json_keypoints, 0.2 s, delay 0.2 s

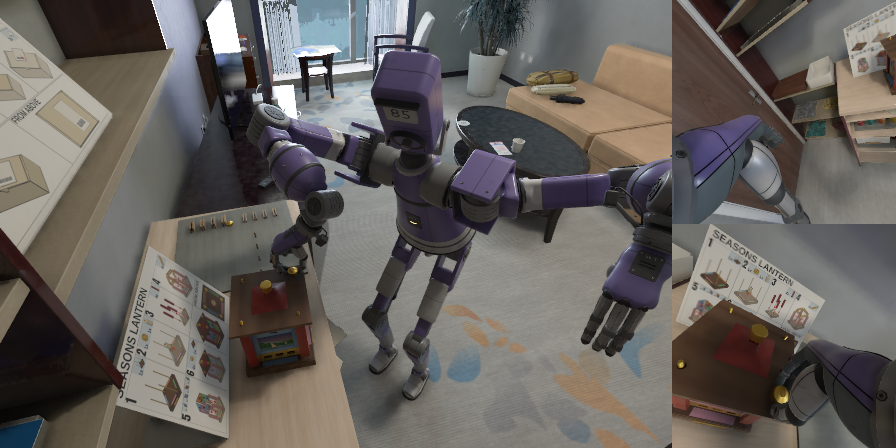R 463 -113 209, -2 3 -100, 61 -79 -4, 25, tips 15 25 124, 24 64 125, 6 66 125, -10 43 56. L 300 500 368, 0 0 -100, -100 0 0, 96, tips 15 12 123, 21 -106 124, 4 -106 125, -13 -107 122. Base. Camera 860 423 893, -57 -53 -63, -66 75 -4
{"right": {"points": [466.1, -117.4, 329.3, 449.5, -95.7, 210.3, 477.0, -131.2, 208.5], "thumb": [14.6, 24.9, 124.5], "index": [24.2, 63.9, 124.6], "middle": [5.9, 65.8, 124.5], "ring": [-10.0, 42.8, 55.6]}, "left": {"points": [299.8, 500.1, 487.7, 242.3, 500.3, 367.4, 358.3, 500.0, 367.9], "thumb": [15.0, 12.0, 123.1], "index": [21.1, -105.7, 124.2], "middle": [4.0, -106.2, 125.3], "ring": [-12.5, -106.9, 121.5]}, "base": [0.0, 0.0, 0.000]}

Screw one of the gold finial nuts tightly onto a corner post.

{"right": {"points": [468.4, -112.8, 329.2, 437.5, -109.4, 210.6, 487.3, -113.9, 208.1], "thumb": [13.9, 23.6, 124.0], "index": [24.2, 68.1, 124.5], "middle": [5.9, 67.8, 124.5], "ring": [-10.0, 41.8, 59.6]}, "left": {"points": [300.0, 499.9, 487.6, 242.5, 500.2, 367.4, 358.5, 500.0, 367.9]}, "base": [0.2, 0.0, 0.000]}
